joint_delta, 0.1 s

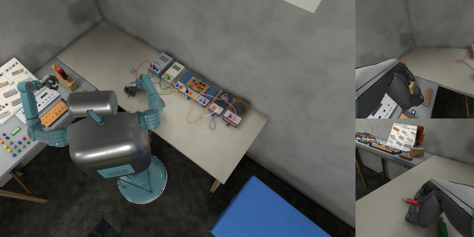R joints 44 11 -28 51 71 -71 -35, 513 -75 -4, -37 33 -87, 65 76 0, 8, tips 18 30 106, 18 63 107, 6 43 74. L joints 38 48 0 96 71 -85 21, 519 352 263, -1 -50 -87, -100 2 0, 9, tips 18 -30 107, 18 -64 108, 7 -44 75. Torso joints 374. Base. Camera -514 -318 1527, 44 -5 -90, -19 -98 -3

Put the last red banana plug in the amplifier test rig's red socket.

R501499499493499501497494t499504501i500496501m500500500 L501500499499500500500499t500501501i500500500m500500500 B500500500
